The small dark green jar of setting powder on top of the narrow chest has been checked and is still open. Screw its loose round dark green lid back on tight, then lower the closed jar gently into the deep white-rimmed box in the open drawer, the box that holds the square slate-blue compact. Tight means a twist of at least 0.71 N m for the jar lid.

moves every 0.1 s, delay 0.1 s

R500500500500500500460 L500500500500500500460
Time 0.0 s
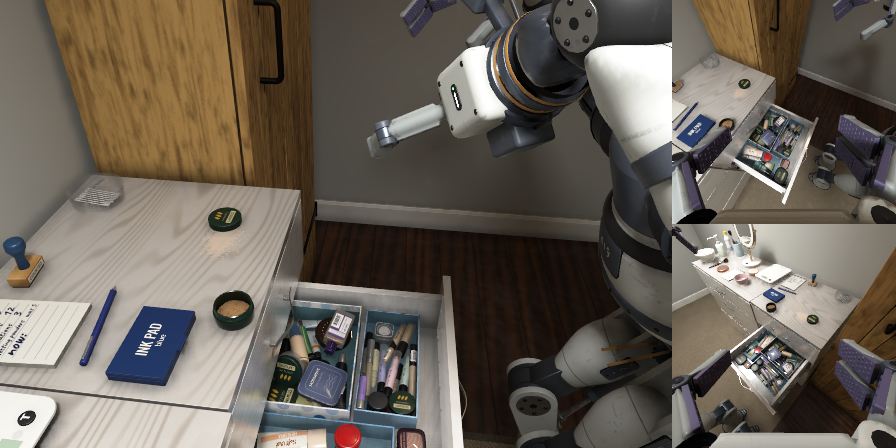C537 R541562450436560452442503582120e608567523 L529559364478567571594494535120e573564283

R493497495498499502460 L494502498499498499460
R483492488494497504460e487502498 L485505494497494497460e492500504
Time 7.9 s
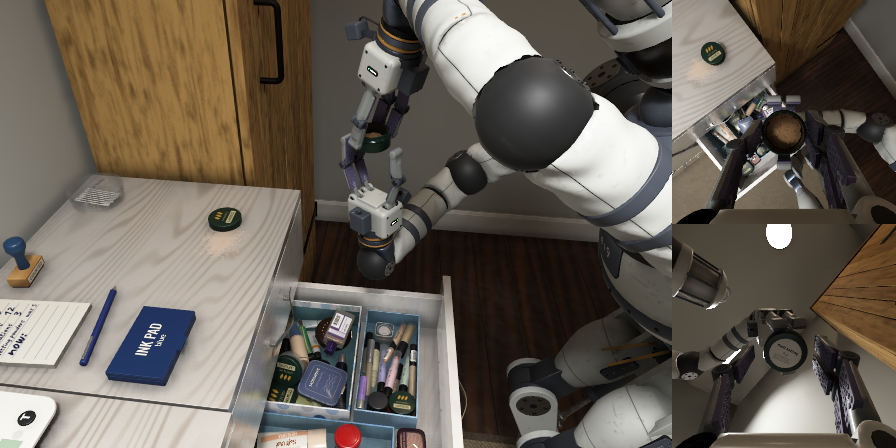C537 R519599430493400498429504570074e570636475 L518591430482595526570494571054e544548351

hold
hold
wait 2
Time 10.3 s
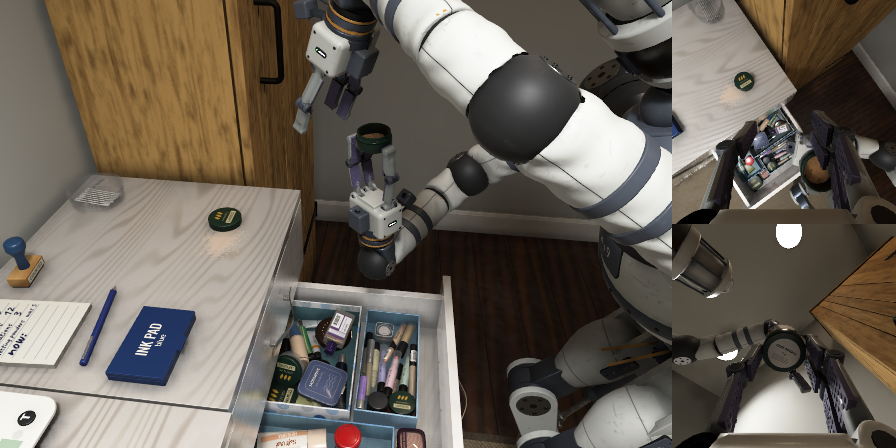C537 R519599430493400498450502587053e571637475 L494586430472592528564496577068e543551357

R500500500504552501500 L451537500504492509500
R500500500504553501500 L453539499504492509500
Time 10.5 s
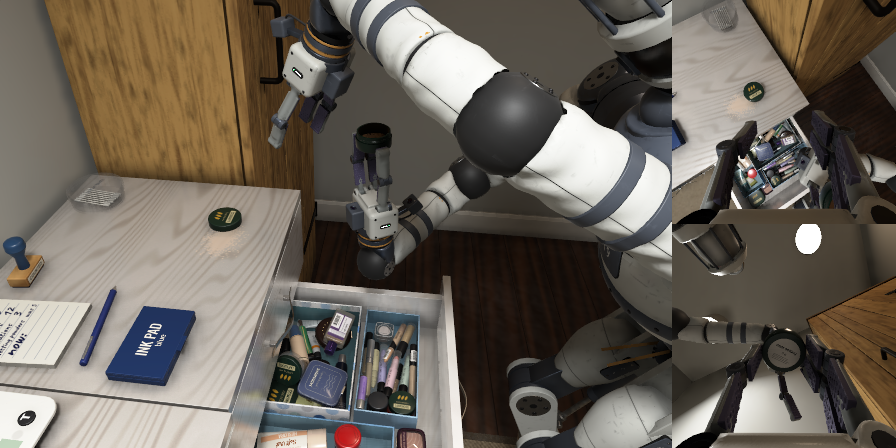C537 R519599430493400498482499598053e572639474 L484593430466589529560498580068e541556358

R500500500504553501500 L455540500504493509500
R500500500504553501500 L457542500504493509500
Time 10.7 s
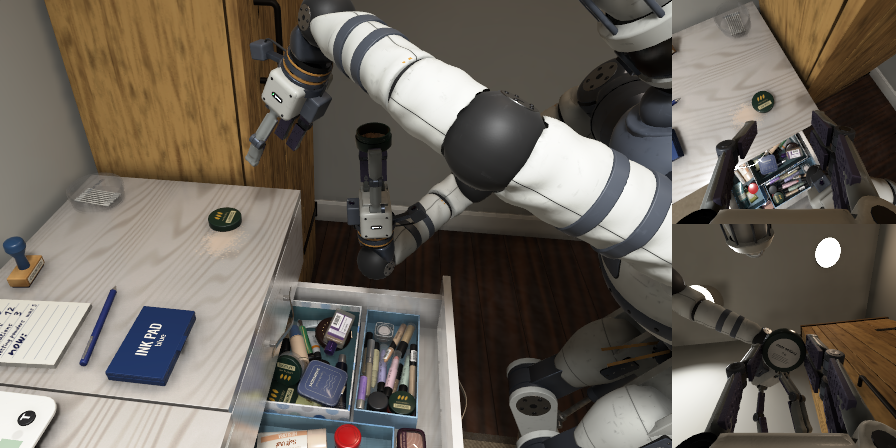C537 R519599430493400498518497598053e573641473 L476601429460587529556499583068e539560359

R500500500504553501500 L460545500504493509500
R500500500503553501500 L464545500504494508500
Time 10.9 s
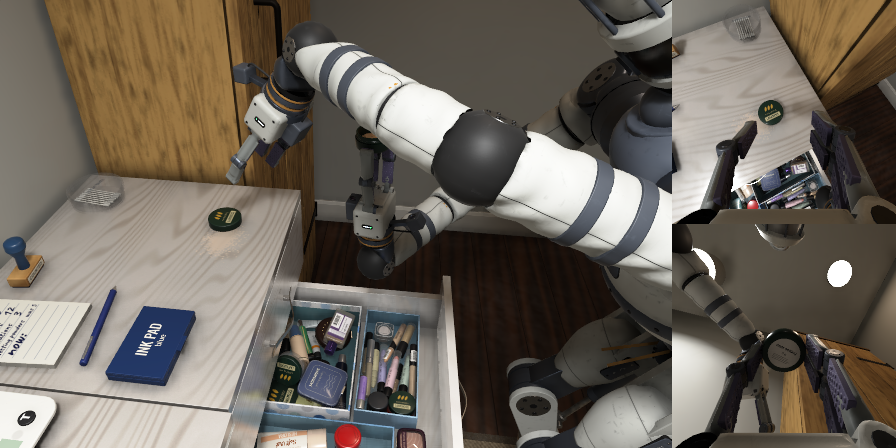C537 R519599430493400498552495586053e575642472 L468609429454584529552500585068e538566361

R500501500503552501500 L473540500
R500501500503553501500e510511489 L481532500
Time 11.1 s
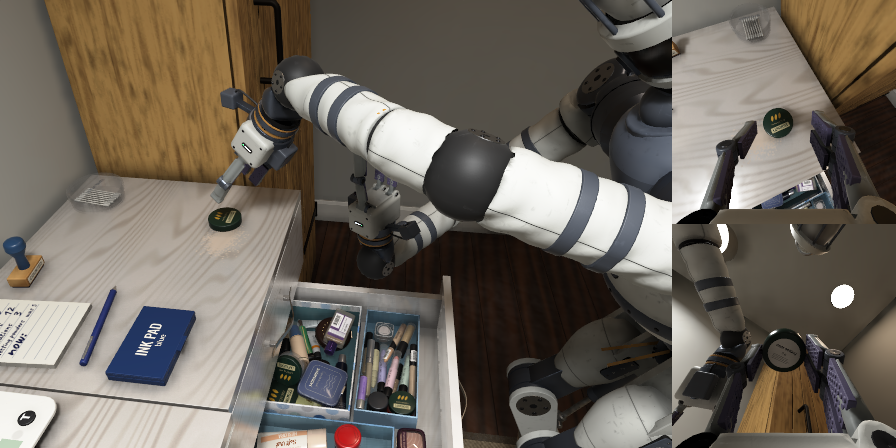C537 R519599430493400498578494562053e576644470 L462617429451582529550499587068e537572363

R500500501504552501500e507507493 L490521500
R500500500504548501500 L495512500
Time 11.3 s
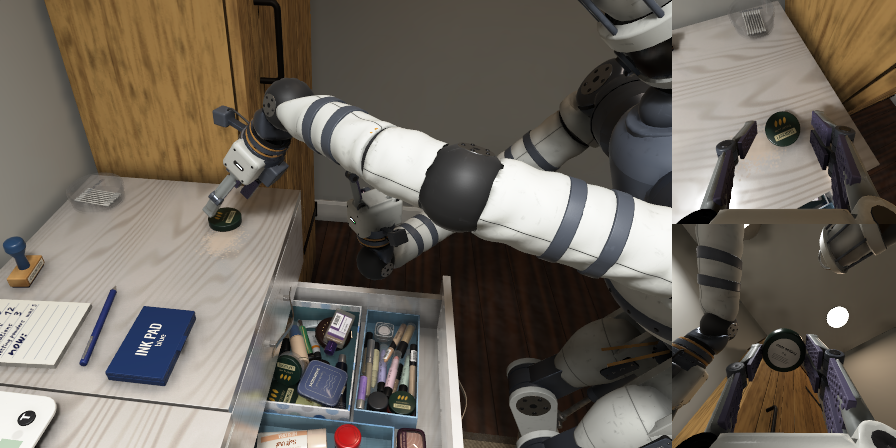C537 R519599430493400498595493531053e578646468 L460622429450582529550500586068e536575365

R500500500502531500500e502501499 L498505500
L499502500500500501500
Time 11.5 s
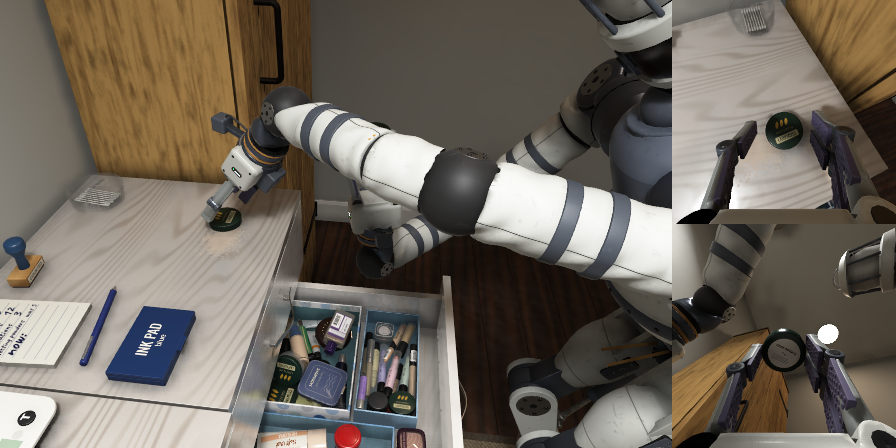C537 R519599430493400498600493505053e579646468 L459623429450581529550500587068e536576365

R500500500500502500500
L500500500
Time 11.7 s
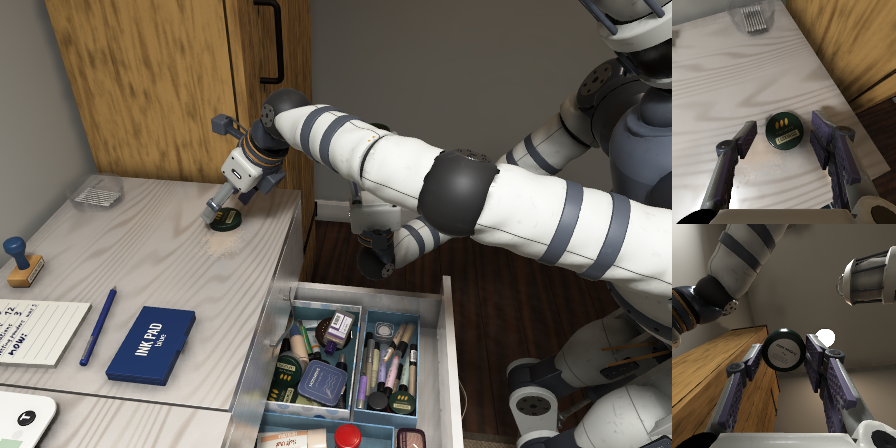C537 R519599430493400498600493504053e578646468 L459623429449581529550500587068e536576365

hold
hold
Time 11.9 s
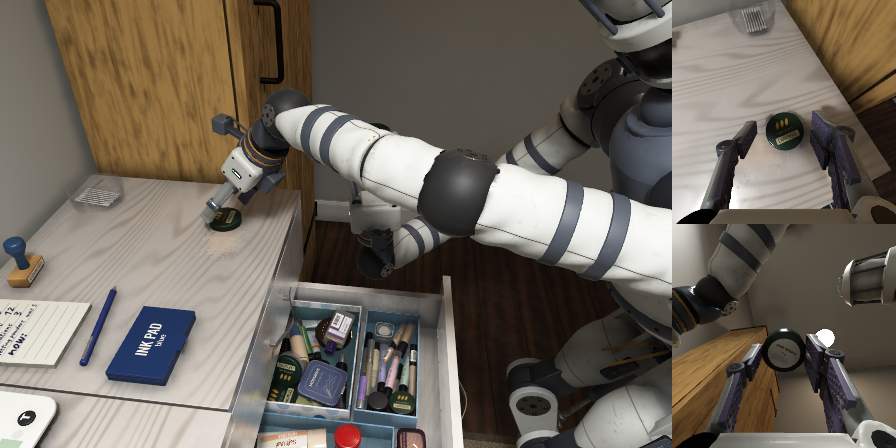C537 R519599430493400498600493503053e578646468 L459623429449581529550500587068e536576364

hold
hold
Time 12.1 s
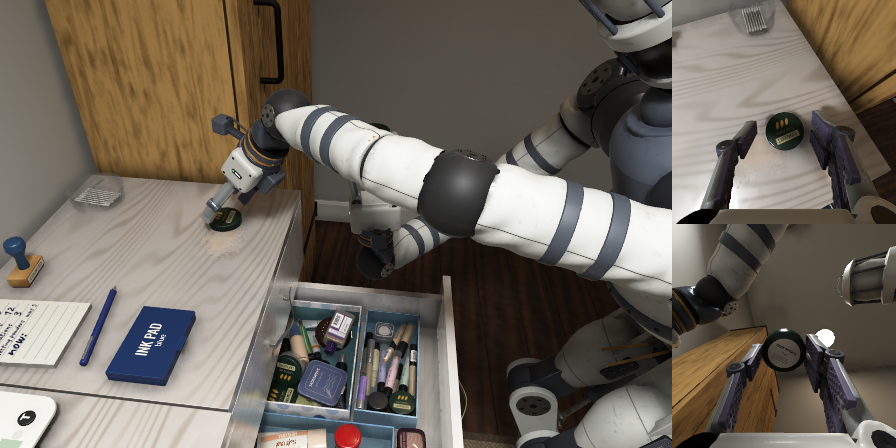C537 R519599430493400498600493504053e578646468 L459623429449581529550500587068e536576364

L500501501
L499503501
L498504501
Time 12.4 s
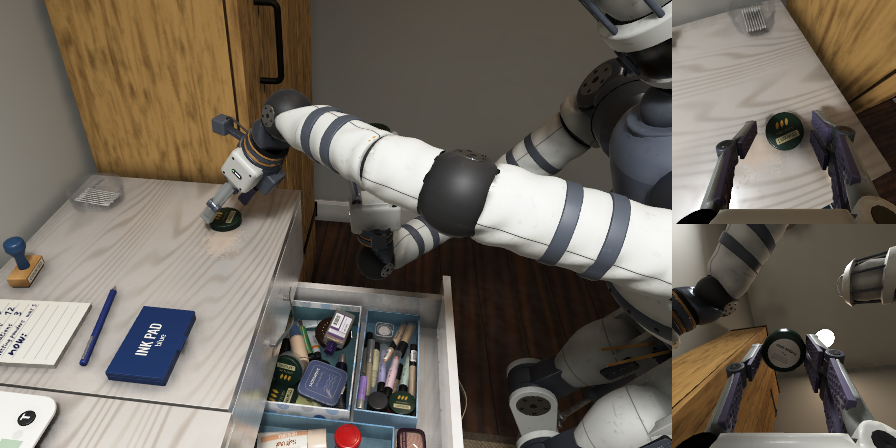C537 R519599430493400498600493504053e578646468 L459624429449581529550500586068e536576365

L498505501500500499500
L498505501
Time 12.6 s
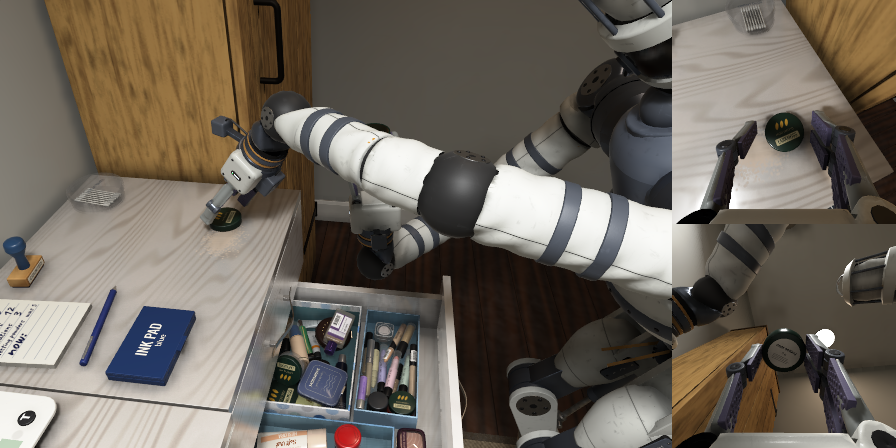C537 R519599430493400498600493504053e578646468 L459625429450581529550500586068e536577366

L499506501
L499505501
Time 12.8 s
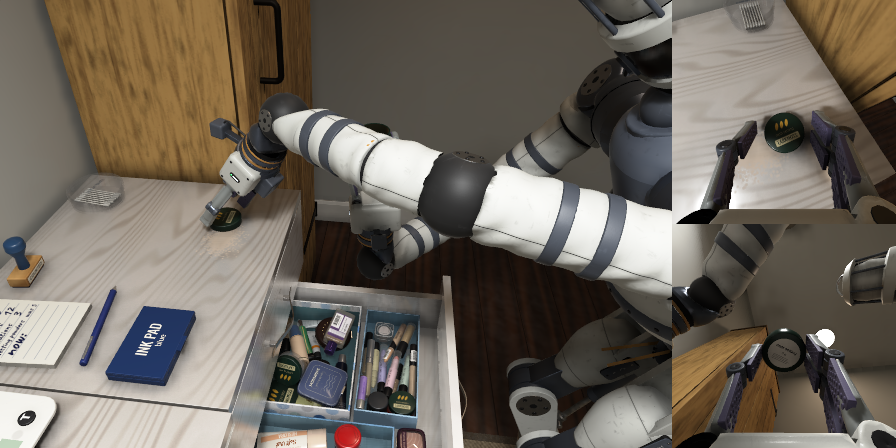C537 R519599430493400498600493504053e578646468 L458626430450582529550500586068e537578367

L499505500499499500500
L499504500
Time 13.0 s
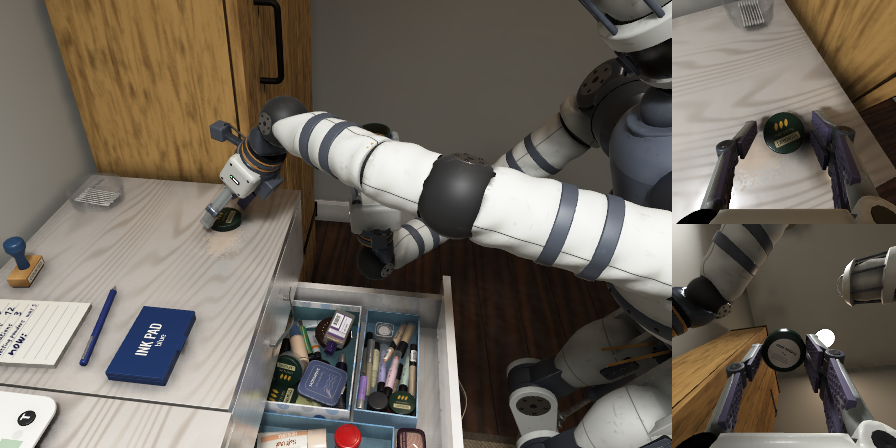C537 R519599430493400498600493504053e578646468 L458627430450582529550500587068e537579368

L500503500
L500503500
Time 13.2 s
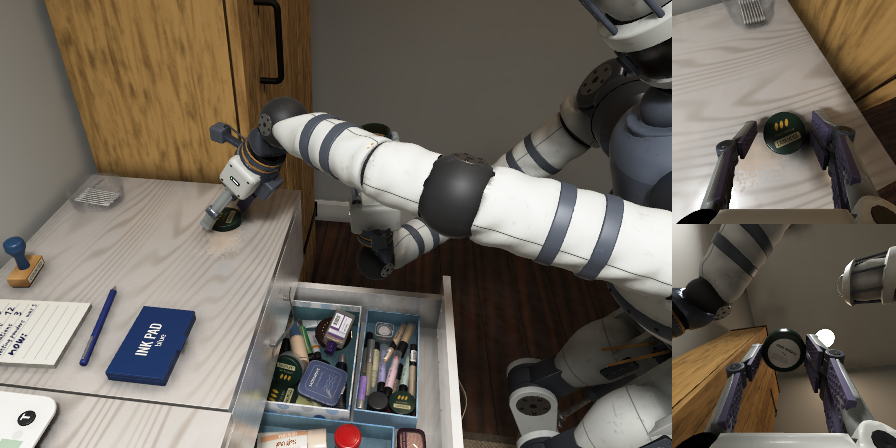C537 R519599430493400498600493504053e578646468 L458627430450582528550500587068e537579368

L500503500
L500503500
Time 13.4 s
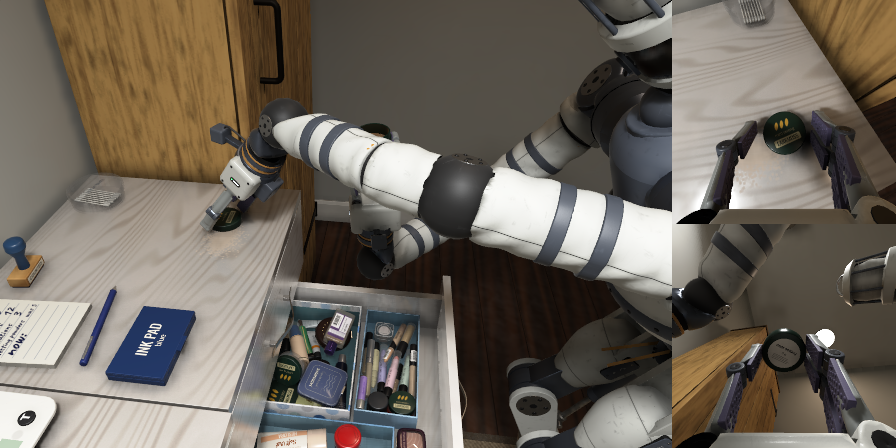C537 R519599430493400498600493504053e578646468 L458628430450582528550500587068e537579368

L500502500
L500500500
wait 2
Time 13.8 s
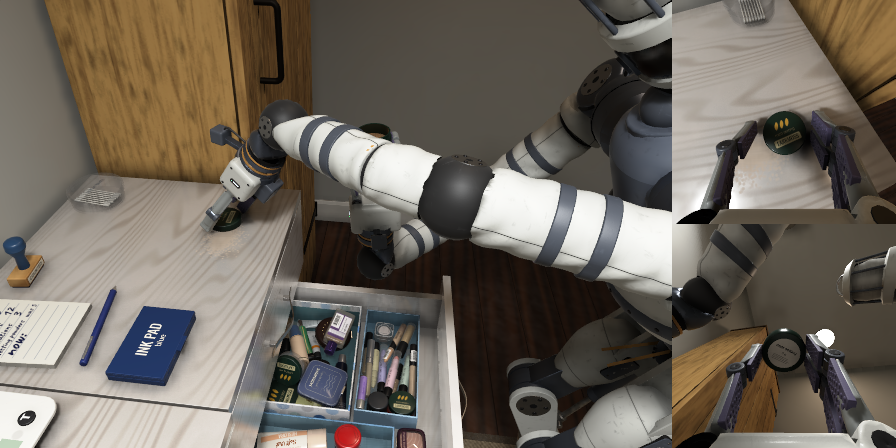C537 R519599430493400498600493504053e578646468 L458628430450582528550500587068e537579368

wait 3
L500499500
hold
hold
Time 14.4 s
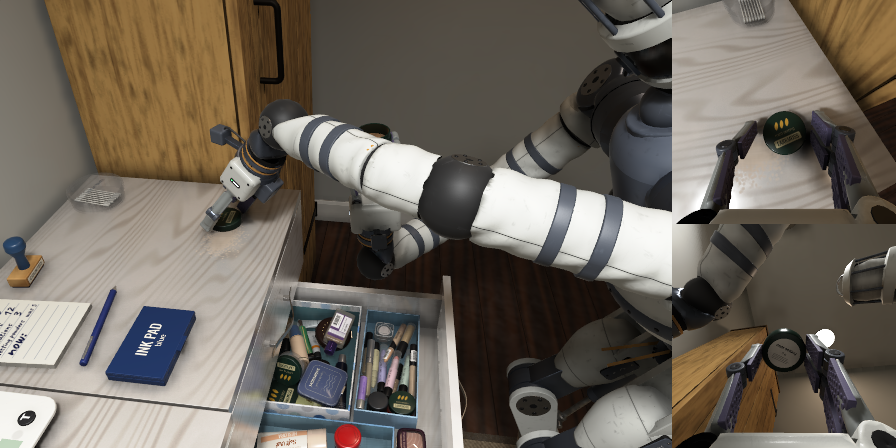C537 R519599430493400498600493504053e578646468 L458628430450582528550500587068e537579368

hold
L500500500500500500476
hold
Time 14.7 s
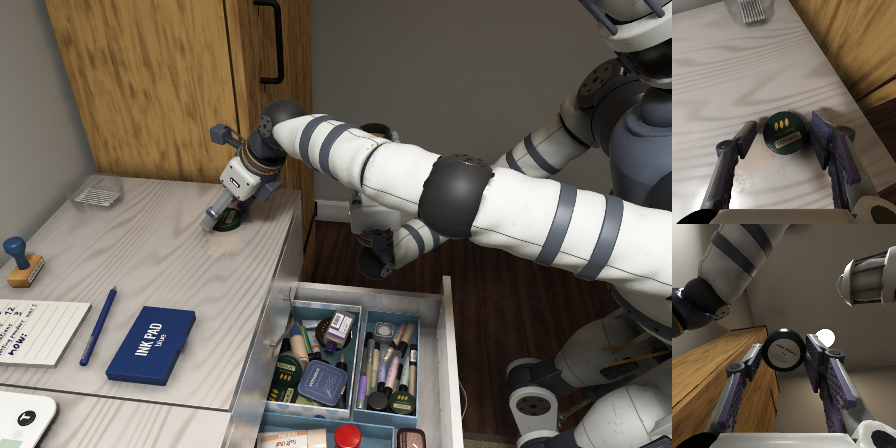C537 R519599430493400498600493504053e578646468 L458628430450582528550500587068e537579368

hold
hold
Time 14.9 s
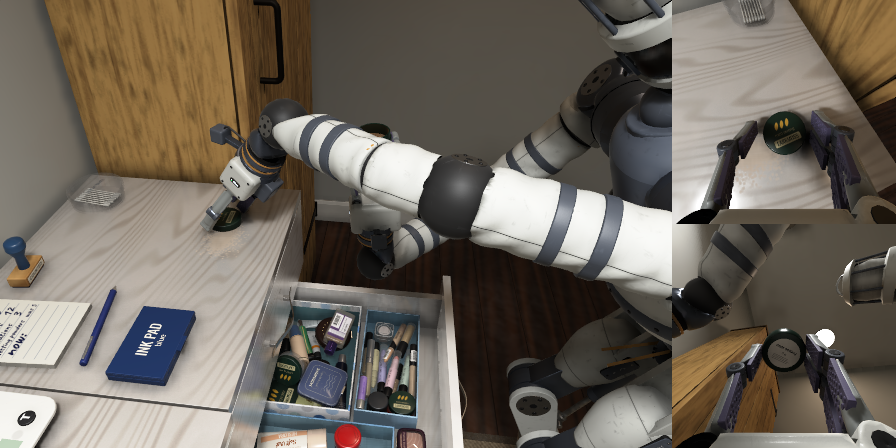C537 R519599430493400498600493504053e578646468 L458628430450582528550500587055e537579368

L500500500
hold
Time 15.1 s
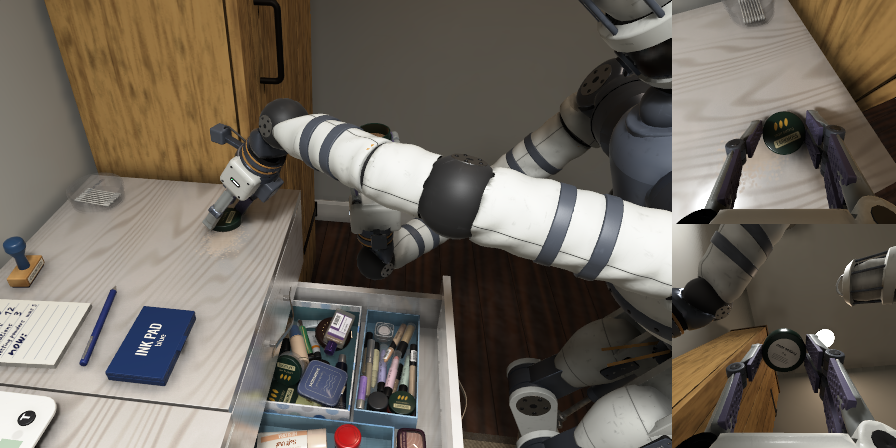C537 R519599430493400498600493504053e578646468 L458628430450582528550500587054e537579368

R500500500500503500500 L500498500
R500500500501520500500e499499501 L501491500
R500500500503537501500 L503480500
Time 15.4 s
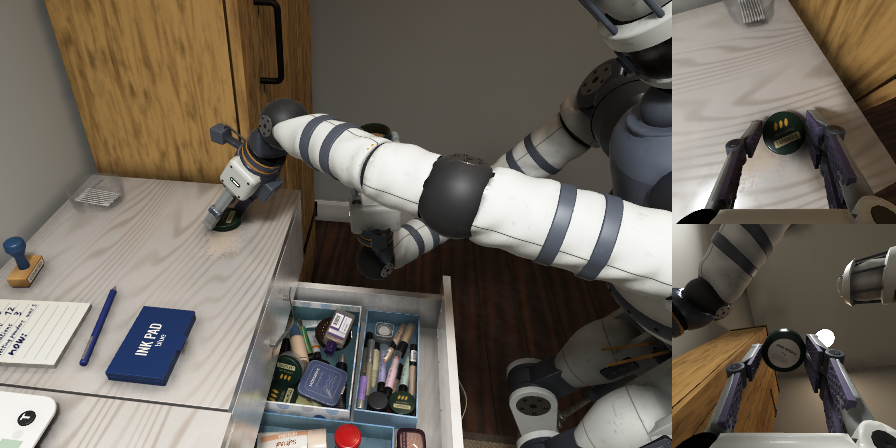C537 R519599430493400498600493501053e578646468 L458627430450582528550500587054e537579368

R500499500503540501500 L509463500500501499500
R500500500502532501500 L517450500500502498500
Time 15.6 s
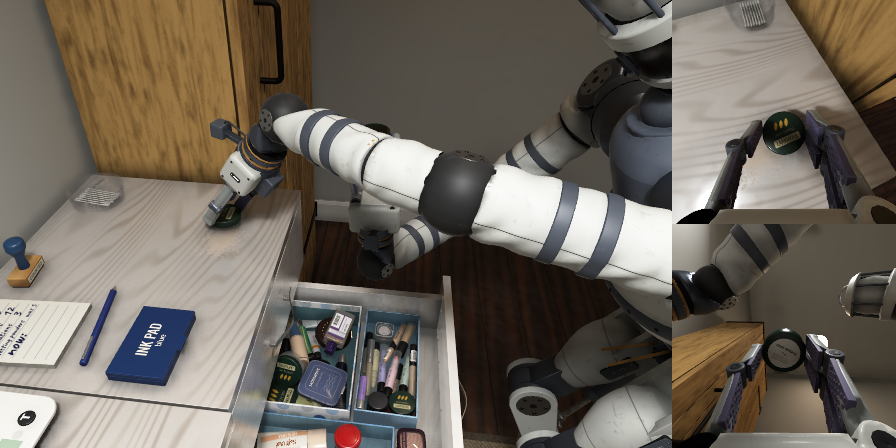C537 R519599430493400498596494472053e579646467 L459623430450582528550500587054e537575367

R501499500501518500500 L524443500501503498500
R501500500 L530444501501504498500
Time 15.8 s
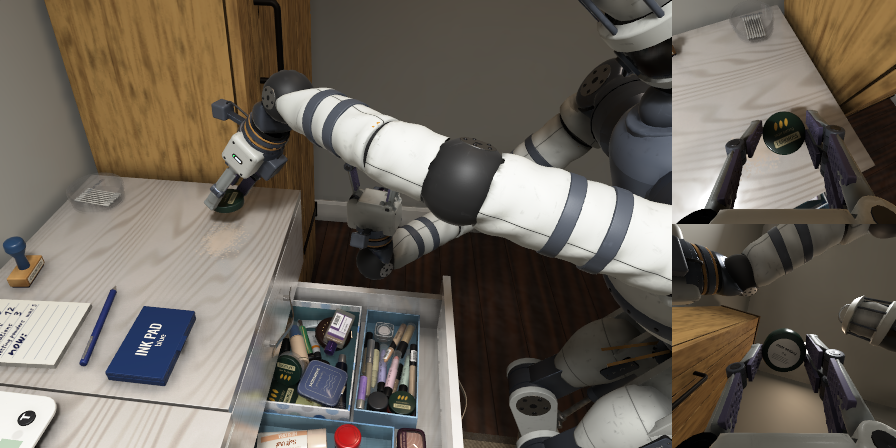C537 R519599430494400498589495454053e580647466 L462612430451582529551500586054e538568364

R500500501500501500500 L534447501501504498500
L537450500501504497500
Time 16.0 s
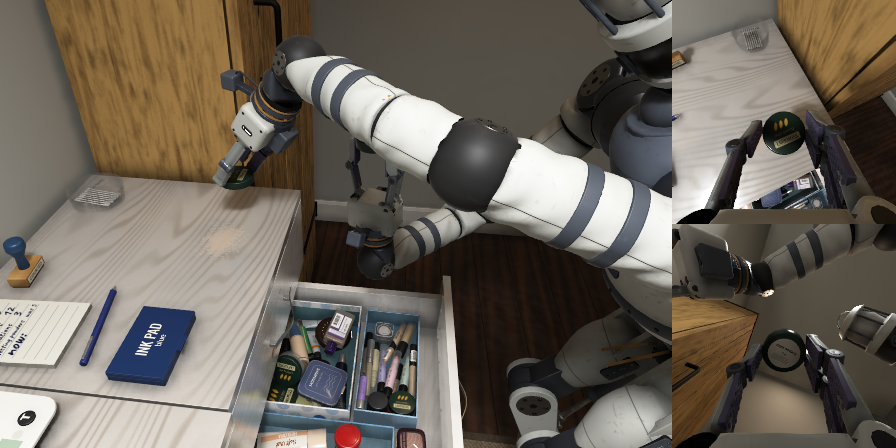C537 R519599430493400498588495452053e580647467 L468601430452582531553499585054e539561359

L541454500500504497500
L546458500500504497500
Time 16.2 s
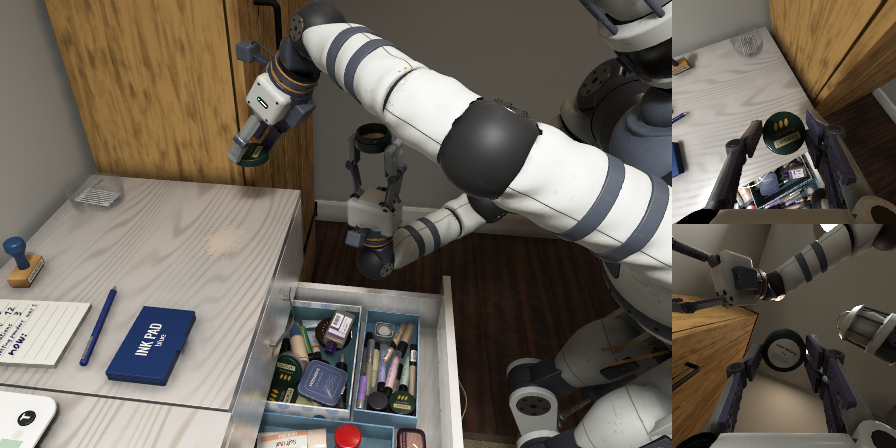C537 R519599430493400498588495452053e580647466 L476592430454582533555497584054e541555356

L552468502500504497500
L556479501501504496500
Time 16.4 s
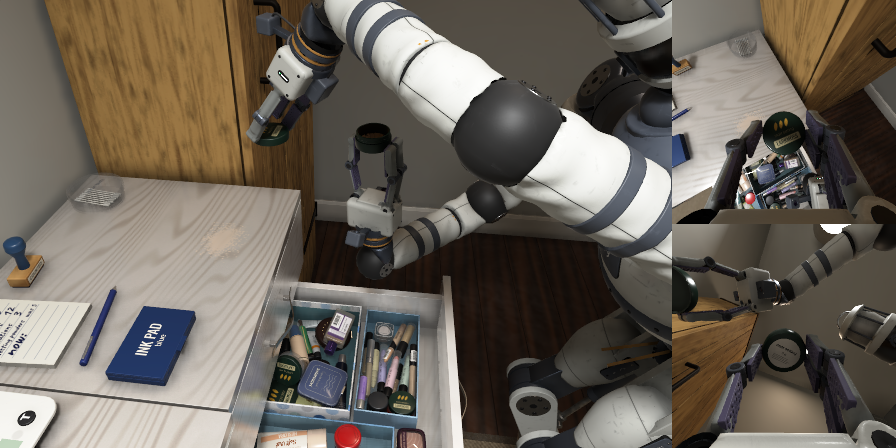C537 R519599430493400498588495452053e580647466 L485584430456583534557497582054e543550352

L554491501
L547500500500502497500
